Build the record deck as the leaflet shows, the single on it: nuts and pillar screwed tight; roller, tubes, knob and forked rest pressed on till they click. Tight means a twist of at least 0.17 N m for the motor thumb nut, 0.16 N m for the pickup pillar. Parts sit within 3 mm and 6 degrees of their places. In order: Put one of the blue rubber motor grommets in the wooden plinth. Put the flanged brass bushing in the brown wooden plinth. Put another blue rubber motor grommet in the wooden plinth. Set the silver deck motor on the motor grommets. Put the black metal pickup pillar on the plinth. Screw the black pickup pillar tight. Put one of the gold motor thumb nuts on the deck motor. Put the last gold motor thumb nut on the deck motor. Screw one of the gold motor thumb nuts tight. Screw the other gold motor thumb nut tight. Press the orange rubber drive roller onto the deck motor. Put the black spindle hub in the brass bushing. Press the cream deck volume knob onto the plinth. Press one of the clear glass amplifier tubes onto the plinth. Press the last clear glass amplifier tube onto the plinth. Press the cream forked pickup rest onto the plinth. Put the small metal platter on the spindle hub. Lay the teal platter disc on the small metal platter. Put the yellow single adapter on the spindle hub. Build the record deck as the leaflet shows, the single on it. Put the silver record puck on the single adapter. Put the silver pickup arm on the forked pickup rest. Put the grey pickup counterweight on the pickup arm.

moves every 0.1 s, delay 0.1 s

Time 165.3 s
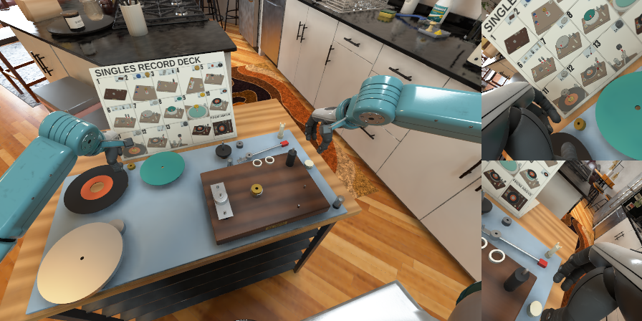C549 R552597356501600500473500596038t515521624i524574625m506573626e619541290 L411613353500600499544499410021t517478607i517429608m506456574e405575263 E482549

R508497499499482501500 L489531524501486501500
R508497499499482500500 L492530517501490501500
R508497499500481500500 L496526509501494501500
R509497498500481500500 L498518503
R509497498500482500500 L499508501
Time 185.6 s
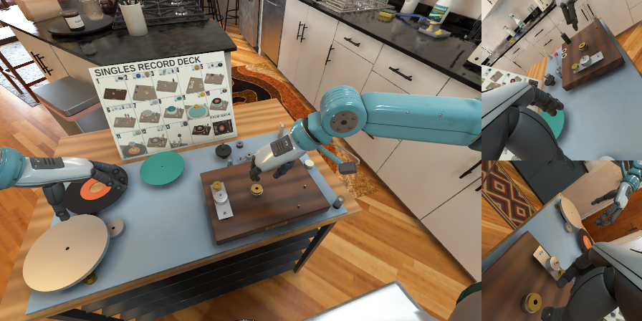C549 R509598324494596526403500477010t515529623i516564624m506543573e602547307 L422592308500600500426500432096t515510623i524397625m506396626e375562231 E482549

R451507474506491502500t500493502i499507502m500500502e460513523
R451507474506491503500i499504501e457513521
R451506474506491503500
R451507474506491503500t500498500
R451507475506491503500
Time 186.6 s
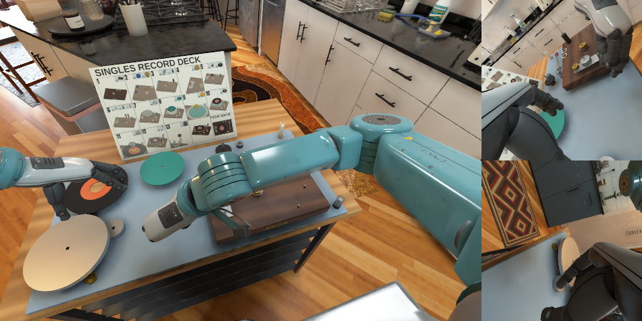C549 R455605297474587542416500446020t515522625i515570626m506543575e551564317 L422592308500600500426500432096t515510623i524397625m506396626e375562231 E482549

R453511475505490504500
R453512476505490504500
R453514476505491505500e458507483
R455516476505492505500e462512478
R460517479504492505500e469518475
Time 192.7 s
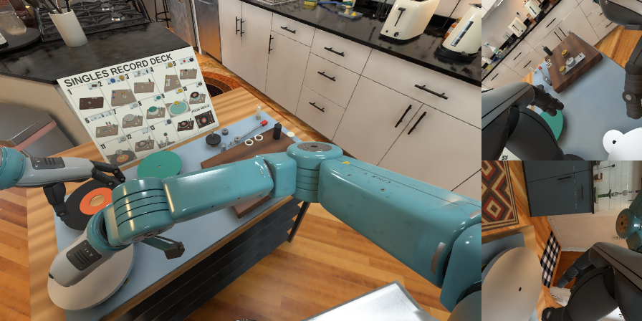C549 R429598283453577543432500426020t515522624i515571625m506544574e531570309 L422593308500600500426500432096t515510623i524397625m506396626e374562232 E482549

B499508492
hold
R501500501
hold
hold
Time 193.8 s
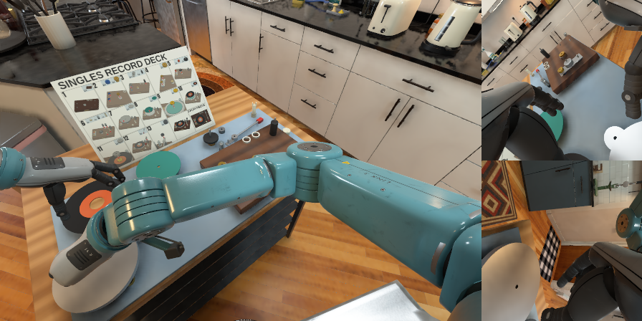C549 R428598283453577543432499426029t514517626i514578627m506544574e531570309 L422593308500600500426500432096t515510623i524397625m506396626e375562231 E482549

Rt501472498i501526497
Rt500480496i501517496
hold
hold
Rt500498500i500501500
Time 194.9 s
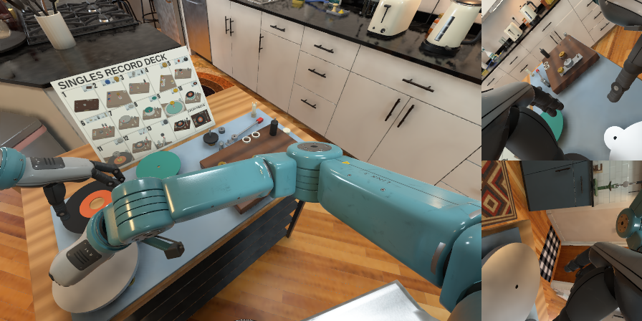C549 R428598283453577543432499426072t515488623i515606624m506544574e531570309 L422593308500600500426500432093t515511623i522398625m506409625e375562231 E482549

Lt500501500i494497499m501536458
Li497498499m501514472
hold
Lm500501493
Rt500503501i500499500 Lt500499500i500501500m500500495
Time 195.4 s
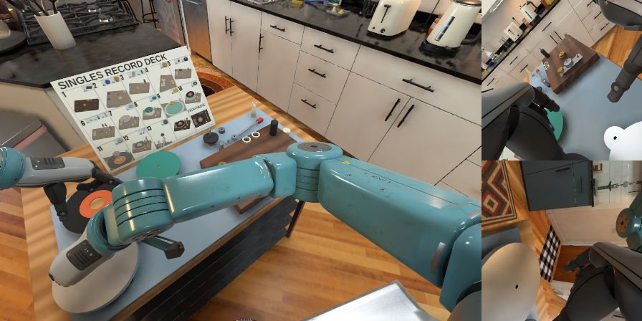C549 R428598283453577543432499426072t515488623i515606624m506544574e531570309 L422593308500600500426500432072t515512623i516395624m506457579e375562231 E482549

R500494500t500511502i500494502 L498501498500498500500t500493501i500506501
R500484500t500515501i500489502 L495502495499495499500t500488501i500511501
R500483500499503499500t500512499i500485499 L491503491498491498500t500487500i500510500
R501491500497509497500t500509494i500488496 L489505489498489498500t500488495i500508498
R501498501496513496500t500509489i500491490 L488506488498488498500t500488488i500509490
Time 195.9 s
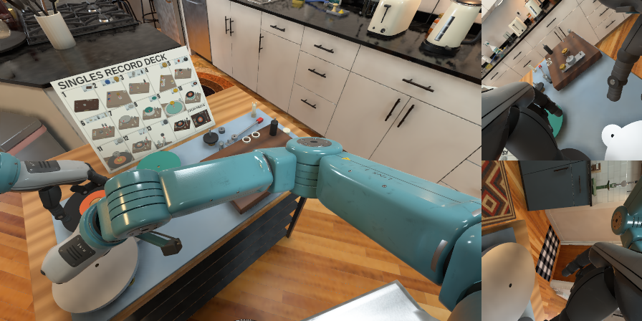C549 R429593284455578544430499429048t515504624i515590625m506544574e529568310 L419594306502600499433500425051t515498624i516409626m506457574e373561225 E482549

R501502501495516496500t501511484i501490484e491501495 L487506488498487497500t500488484i500512482
R501503502494517496500t501510487i501490487e490495498 L487506488498487497500t500490488i500510485
R502503501494517496500t501511493i501490493e490491500 L488506488498488497500t501489493i501509492
R502503501494517496500t501510497i501490498e490490500 L488507488499488497500t501490497i501510498
R502504502494517497500t501511499i501489499e491489500 L488507488499488497500t501489499i501511500
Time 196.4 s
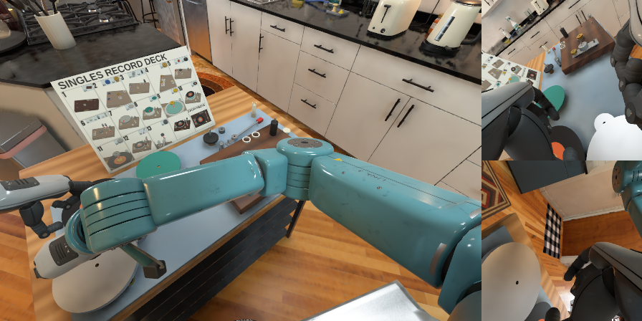C549 R430594284475585545412499453023t517520607i516574608m506544574e524565309 L413597299508600496452500412024t516480607i516426608m506457574e370557213 E482549

R502504502493517497500t499500499i500499499m500500499e492489501 L488508488499487497500t500500499i500500499
R502504502493517497500t499495500i500499500m499500500e492490501 L487508488498487497500t500499499i500501498m500500498
R502505502493517498500t501500500i500497500m500500501e492491500 L487509487498488497500t500503500i500503500m501500500
R502504502493517499500t501502500m500500501e494495499 L487509487499488497500t500498501
R502505503493517499500t500504500e495502496 L488510487500487497500t500496501m500500501
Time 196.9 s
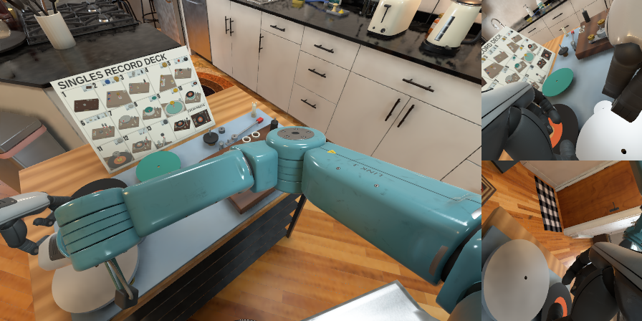C549 R432597285493592539401500483016t517524606i517566608m506543575e520560309 L406601292514599496474500403015t517475606i517433607m506457574e368549202 E482549

R502506503493517499500t500504500i500499500e496503496 L488511488500487497500t501496500
R503506502492517500500t500501500i500498500m500500499e497498499 L488512488499488497500t500500499i500502499
R503505502493517501500t501504498i501495498m500500497e498498499 L487513487499488497500t500497498i501506498m500500498
R503505503493517501500t500499500i500499500m500500499e498504497 L487514487500487497500t500501500i500501500m500499500
R503506503493517501500t500503499i500498499e499509495 L487516488500487497500t500497499i500502499m500500499
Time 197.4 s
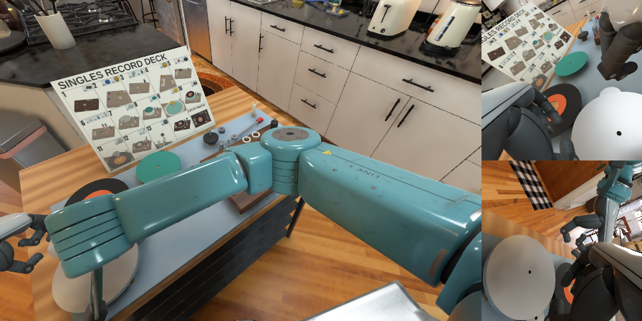C549 R434600286503596526401499515009t518529605i518562607m506543573e519562307 L400608286520598500498500400009t517471606i518438607m506457573e368539195 E482549

R503507503493517502500t500500501i499503501m500500502e500510495 L488519488500488497500t501500501i500497501m500500501
R503507503493517503500e501506497 L488522488500489498500
R504507503493517503500e501501500 L491523490500491498500t500501501
R504507503493517503500e501501500 L494521493500493498500
R503507503494517503500 L496518496500496499500
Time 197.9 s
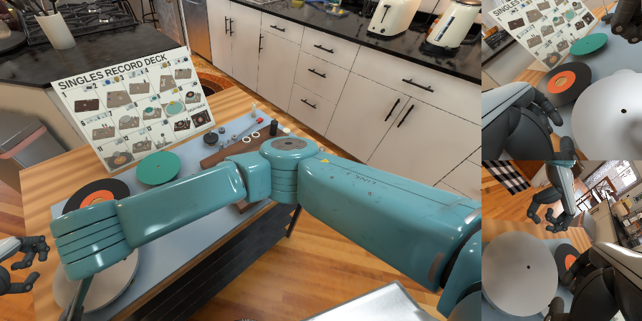C549 R436604287505599511411500546010t518529606i518565608m506543574e519564306 L394618280525597504518500402010t518471606i518435608m506457574e368537193 E482549

R503508503494517504500 L498515498500498500500
R504508502494517504500 L500510499
R505508502495517505500
R505509502495517505500 L499501500
R505510502495516505500
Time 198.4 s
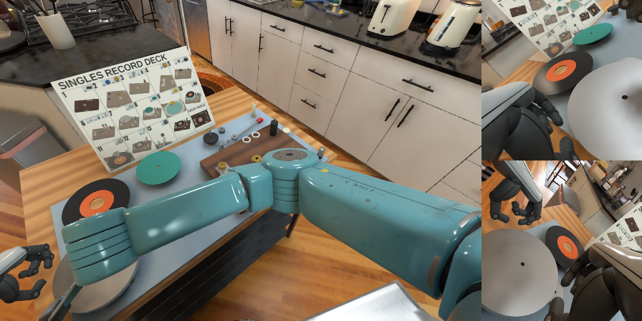C549 R438608288499600499430500571010t518529606i518565608m506543574e521572303 L394624279525597505520500402010t517471607i518435608m506457574e368540194 E482549

R504510502496516506500 L500500500
R504510502496517506500e504512494
R504512502496517506500
R505513502497517507500
R505515501498517507500
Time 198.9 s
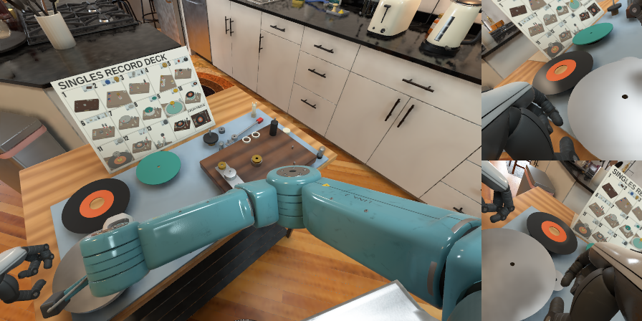C549 R440614289486599493456500590010t518529606i518565608m506543574e524579299 L394624279525597505520500402010t517471607i518435608m506457574e369540194 E482549

R505517501498516507500
R504519501498514505500
R503520501499510504500
R501514500500505502500
R500506500
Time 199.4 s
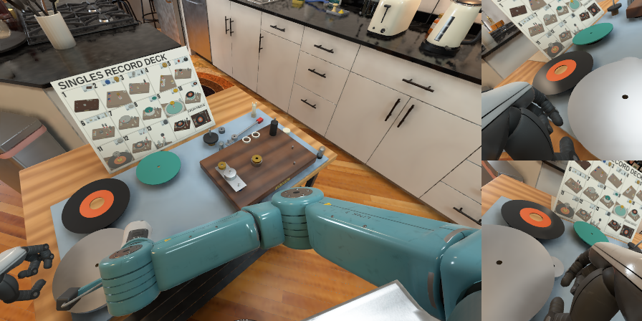C549 R441623290475597495479500598010t518529606i518565608m506543574e527586294 L394624279525597505520500402010t517471607i518435608m506457574e368540194 E482549

hold
hold
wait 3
L501500501
hold
hold
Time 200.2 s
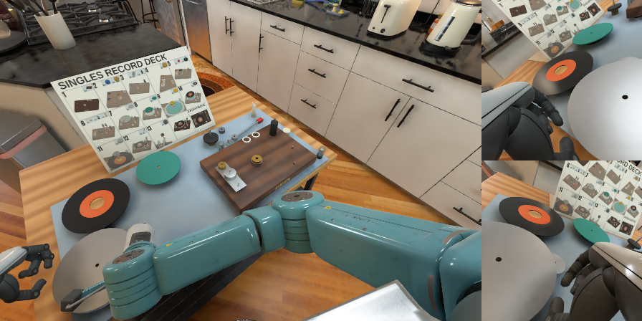C549 R441624289475597495479500598010t518529606i518565608m506543574e526586294 L394624279525597505520500402010t517471607i518435608m506457574e369540194 E482549

R500501500
R501504500500500501500e501499502 L500503500
R501508500 L500508499501499500500
R500514501 L500514499
R500519501 L500518500
R500517500 L500517500
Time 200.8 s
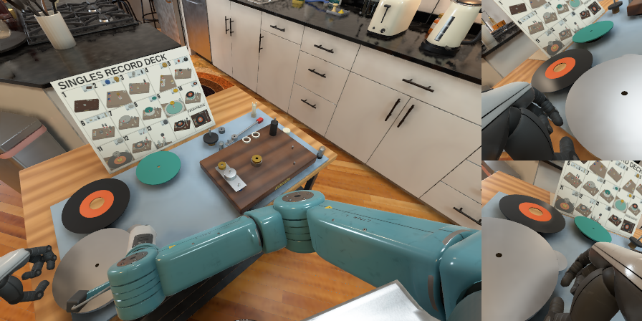C549 R441628290474596495479500598010t518529606i518565608m506543574e528587293 L394628279525597506521500402010t517471607i518435608m506457574e369544194 E482549

R500512500 L500512500
R500507500 L501507500
R498504499 L502505500
R496502499 L504502501
R494501498 L506500502
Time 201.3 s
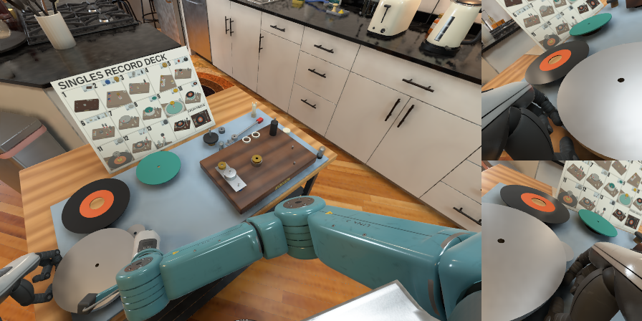C549 R441633289474596495479500598010t518529606i518565608m506543574e527589292 L394633279525597506521500402010t517471607i518435608m506457574e369548195 E482549

R492500498 L508500502
R492499498 L508500502
R495500499 L505500501
R498500500
hold
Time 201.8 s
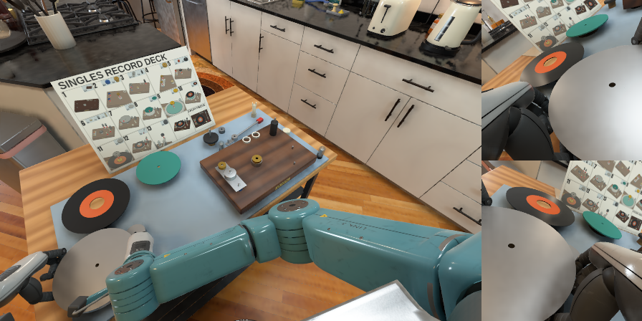C549 R437634289474596495479500598010t518529606i517565608m506543574e525588290 L397633280525597506522500402010t517471607i518435608m506457574e370550195 E482549

hold
R499493500 L501493500i499501500
R500486501i500499500e498494506 L501486501
R501482506500500500500 L502482508500501500500
R502483513 L504483516i500501499
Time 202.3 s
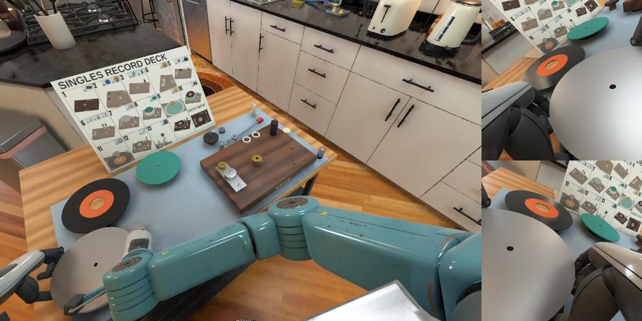C549 R438629290474596495479500598010t517529606i517565608m506543574e525587292 L398629281525597506521500402011t517471607i517435608m506457574e369547195 E482549

R504486523500501500500 L506486526500501500500t501499499
R506489530500502500500 L507489533500502500500i500501499
R507492534t501501500e510488518 L508492537500503500500
R507493535500501500500e510486520 L508493539
R507494535500502500500e510485519 L508494539501502500500
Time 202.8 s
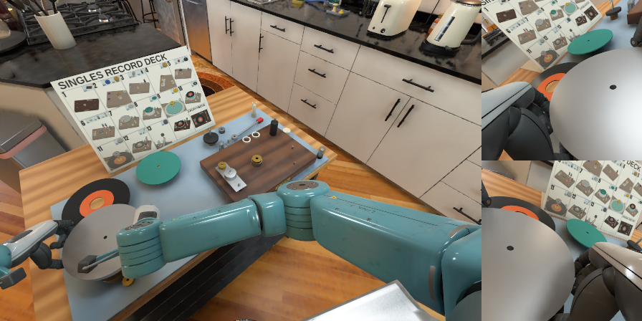C549 R441625305474597495482500598010t517529607i517565608m506543574e530582300 L401624298526597504518499402011t517471607i517435608m506457574e371559205 E482549

R507495535e510486516 L509495538501502500500t502498499
R507496535500502500500e510488513 L508496538501502501500
R507497535e509491511 L508497539500502501500
R507498535500501500500t501501499e509493509 L509498539500502500500
R507498535500502500500e508493508 L509498539501502500500
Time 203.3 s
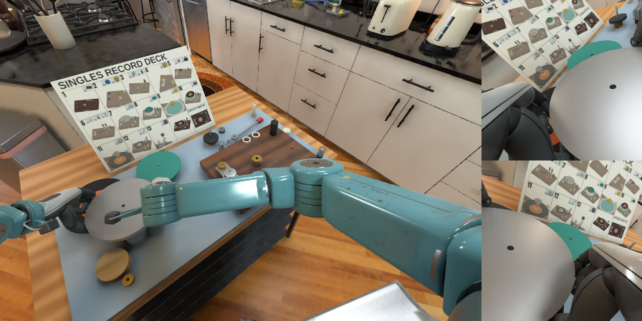C549 R445624324474597496486501599010t517529607i517565608m506543574e535576306 L405623318526596503515499401010t518471606i517435608m506457574e376570222 E482549

R507498534e506492507 L508499538501502501500i500502500
R506499534501501500500e505493506 L508499538
R507500535501502501500e504493506 L509499539501502500500
R507501535500502500500i500499499 L509501539
R507501534500502500500 L509501538500502501500i500501499
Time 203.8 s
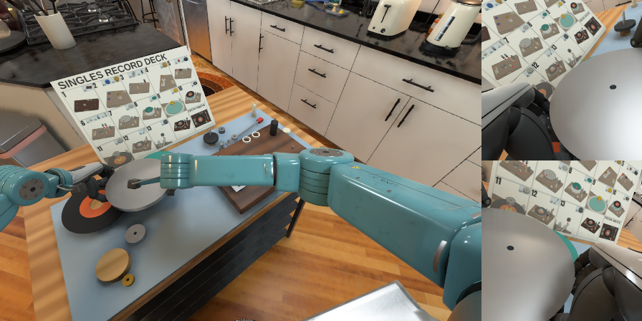C549 R449624343474596497489500599010t517529606i517565608m506543574e537573310 L408624338527596503511500401010t518471606i517436608m506457574e385574241 E482549

R506502533 L508502537500502501500
R506504532501501500500 L508503536
R506505529501501500500t501501500 L508506533501501501500t500499500
R504506521 L506507524
R502507513500501500500 L504507515501501501500
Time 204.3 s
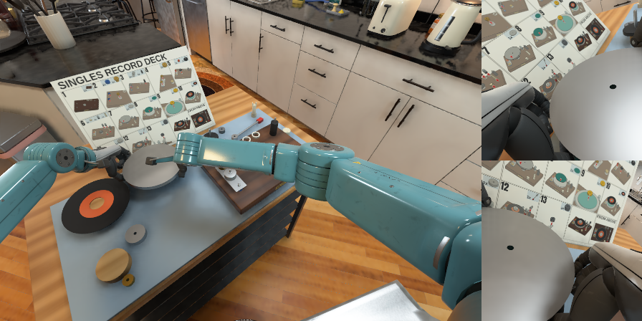C549 R453628359474596498492500600010t517530606i518565607m506543574e536571310 L412628355526597502509499400010t518471606i518435608m506457574e398573258 E482549

R500504505 L502504507
Ri500499500 L501500503
R499499499
hold
hold
R499502499 L501502500
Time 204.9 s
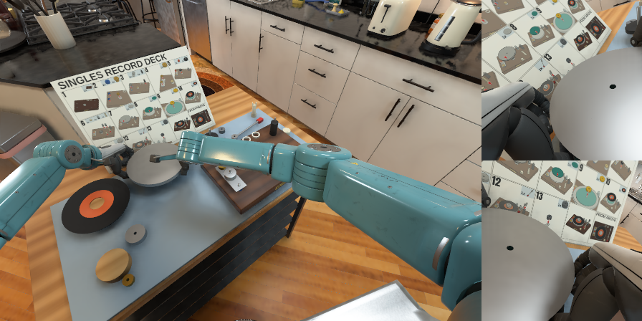C549 R453629361474596498493500600010t517529606i518565608m506543574e535571310 L412629357526597502508500400010t517470606i518435608m506457574e400572261 E482549

R499505499 L501505500
R499507499501499500500t501500500 L502507501
R499505499 L502505501500501500500
R499503499 L501504500
R499502498 L501502501
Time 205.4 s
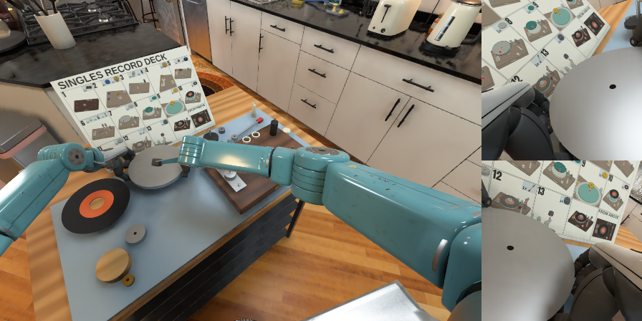C549 R453632361473596499492499600010t517529607i518565608m506543574e534572309 L412632357526597502508500400010t517471606i518435608m506457574e401573262 E482549

R502502498 L499501502
R504501498 L496501504
R507501499 L492500506
R509501500 L490500506500500500500t501500500i500499500
R507501500t499500500i500501500 Lt500501500
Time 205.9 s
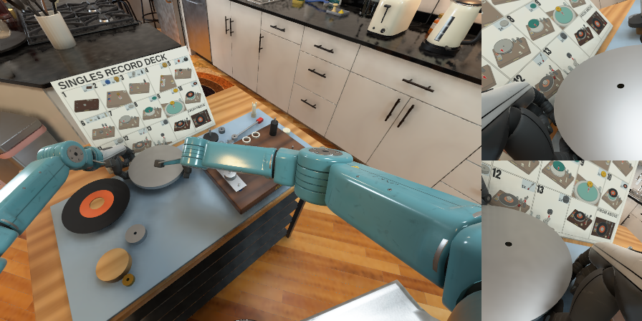C549 R455632361474596499492499600010t518529606i518564608m506543574e537573310 L409632360526597502508500400009t518470606i518436607m506457574e404571265 E482549

hold
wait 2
L499500500
hold
R500499501
hold
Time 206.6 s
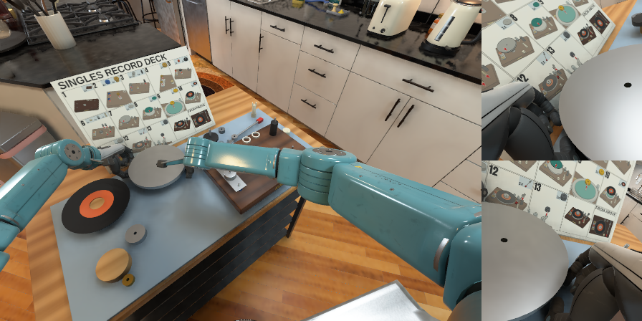C549 R456633361474596498492499600010t517529606i518565608m506543574e538573310 L409632360526597502508500400010t518471606i518435607m506457574e404571265 E482549

hold
hold
R500491500e502493505 L500490500
R500480500 L500479500
R500467500 L500468500
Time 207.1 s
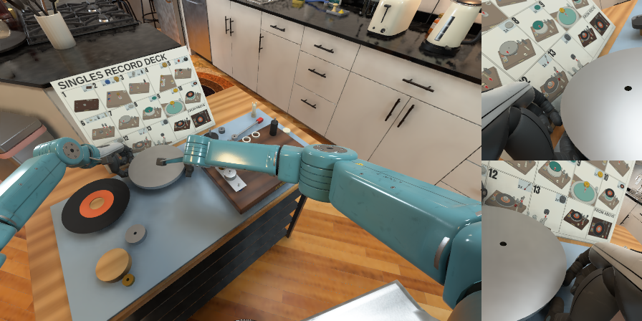C549 R456628361474596499492499600010t517529606i518565608m506543574e539571311 L409628360526597502508500400010t518471606i518435607m506457574e402570264 E482549

R500460500 L500461500e483487495
R500456501i500499500 L500456500e483483497
R500457500 L500457499
R500462500 L500462500
R500471500 L500470500
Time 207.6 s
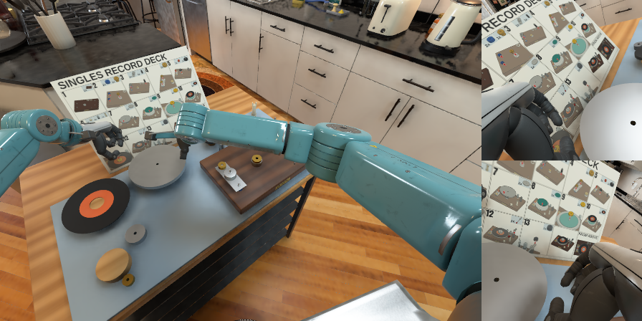C549 R456606361474596499492499600010t517529606i518564608m506543574e542563316 L409606360526597502508500400010t518471606i518435607m506457574e395562263 E482549

R500484500 L501484500
L500495500
hold
hold
B500499501
B502492507
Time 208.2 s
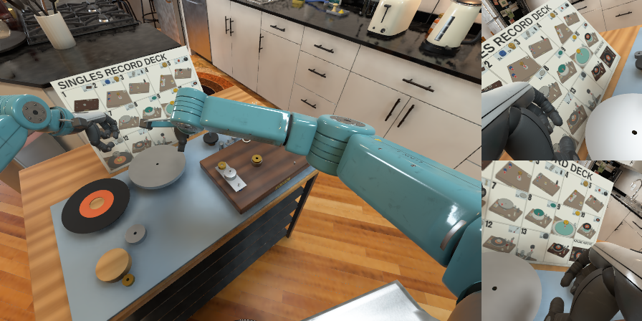C549 R456602361474596498492499600010t517529606i518564608m506543574e542561317 L409602360526597502507500400010t518471606i518435607m506457574e394561263 E482549

B504481518
B507468530
B509456540
B511448548
B513443552
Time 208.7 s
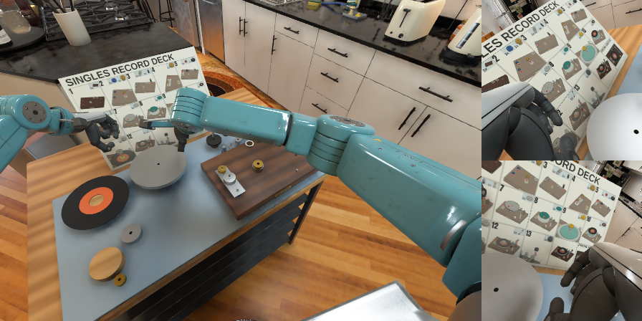C549 R456602361474597498492499600010t517529606i518564608m506543574e543561319 L409602360526597502507500400010t518471606i518435607m506457574e396561262 E482549

B514442553
B513444552
B512450548
B510459540
B507469529
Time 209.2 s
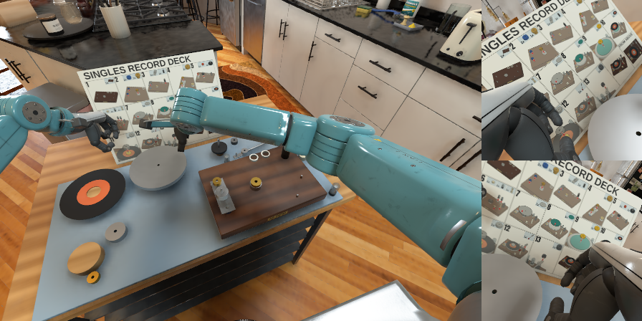C549 R456602361474596498492499600010t517529606i518564608m506543574e541561317 L408602360526597502507500400010t518471606i518435607m506457574e394561263 E482549

B504482517
hold
L499500499
hold
hold
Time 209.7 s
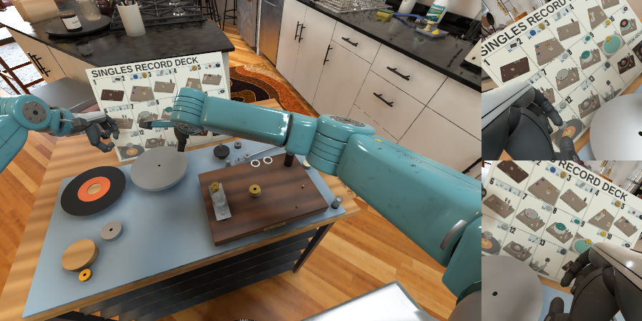C549 R456602361474596498492499600010t517529606i518564608m506543574e542561317 L409602360526597502507500400010t518471606i518435607m506457574e394561263 E482549

hold
hold
hold
R508494500500497499500 L501501490500506502500t499504500i499496500
R518488499500494499500 L501503479500511504500t499506501i499495500
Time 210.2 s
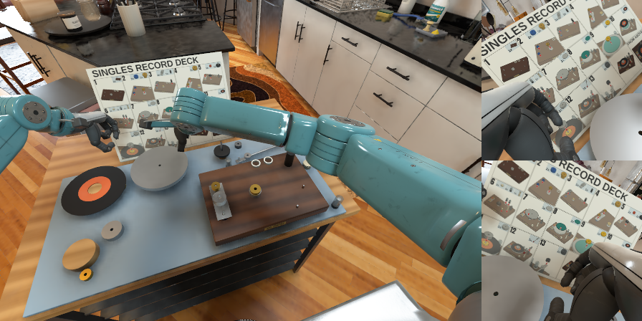C549 R456602361474596498492499600010t517529606i518564608m506543574e542561317 L409602360526597502507500400010t518471606i518435607m506457574e394561263 E482549

R531487498500489498500 L500504471500515505500t499505500
R542489498500485497500 L501504467500517506500
R549491498500482497500 L502505466500518506500i500499500
R552493497500481497500e556490498 L502505466501519506500
R552495497501481496500e555488494 L501505465501519505500
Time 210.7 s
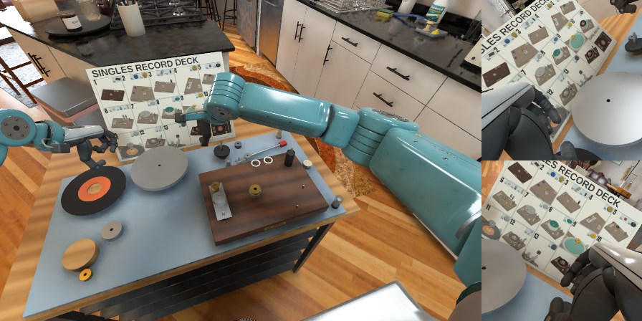C549 R477596360479598494467499594010t517529606i518564608m506543574e568558318 L409605343515599497477500403018t517476606i517430607m506457574e384564249 E482549

R553495497501481496500 L501506465501518505500
R553496497501481497500 L501507465502518505500
R553497497501481497500 L501506465503519505500
R553497497501481497500 L501506465503519505500
R553498497502481497500 L501507465503518505500
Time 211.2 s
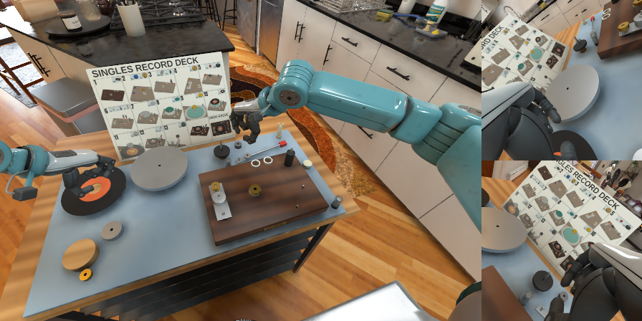C549 R505594358488599491436499577010t517529606i518564608m506543574e594553311 L409608324503600499445501416018t517476606i517430608m506457574e377564235 E482549

R553498497502481497500 L501508465503518505500
R552498496502481497500 L501508465504518504500
R552499497502481498500 L501508465504518504500
R553499497502481498500 L500508465504518504500
R553499496503481498500 L500509465504519503500
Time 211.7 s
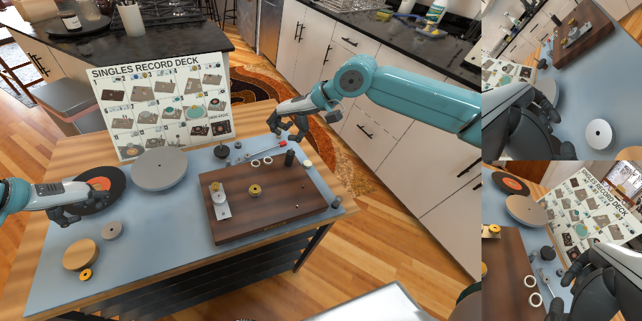C549 R534593356495600494414499551010t517529606i518564608m506543574e611547299 L410612306495600507420500439018t517476606i517430608m506457574e372562220 E482549

R553499496503481498500 L501510464505519503500
R550499497503481498500 L500511464505518503500
R546499497503483498500 L500512465505518502500
R538500497502486499500 L500515466505518501500
R529500498501489499500 L500517467505517501500
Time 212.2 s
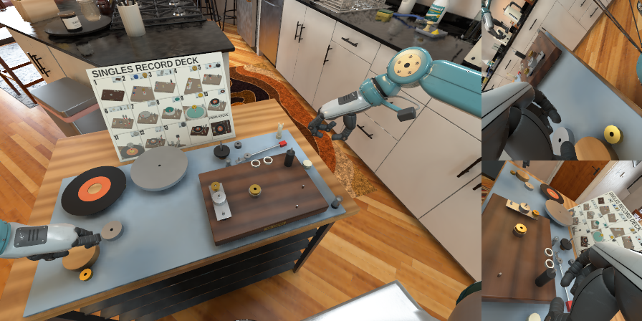C549 R561592355499600499402500520010t517529606i518564608m506543574e618544290 L410618287494598520405500470018t517476606i517430608m506457574e369555205 E482549

R516501499501494499500 L499518475504513501500
L499517485502508501500
L500511493
R500500501 L500504498500501500500
L500500500
